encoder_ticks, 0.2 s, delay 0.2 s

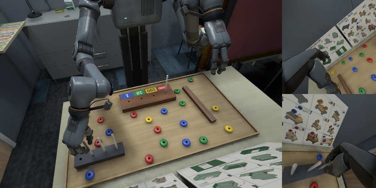R joints 35 28 -15 72 8 -81 53, 694 -357 123, -5 4 -100, 78 -62 -6, 11, tips 17 33 124, 25 60 125, 6 61 125, -13 40 67. L joints 38 14 -15 113 11 -109 30, 590 139 309, 0 0 -100, -100 0 0, 96, tips 17 13 122, 29 -106 123, 6 -107 125, -13 -40 67. Torso joints 703. Base. Camera 979 -208 631, -68 15 -72, 26 96 -4
2451,2366,1875,2871,2145,1132,2650,11,17,33,124,25,60,125,6,61,125,-13,40,67,2475,2210,1872,3336,2170,804,2388,96,17,13,122,29,-106,123,6,-107,125,-13,-40,67,703,0,0,2048

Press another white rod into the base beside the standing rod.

2436,2355,1843,2809,2136,1211,2678,0,17,41,123,24,52,125,6,52,124,-13,40,67,2474,2210,1872,3336,2170,805,2388,96,17,13,122,29,-106,123,6,-107,125,-13,-40,66,704,0,0,2048
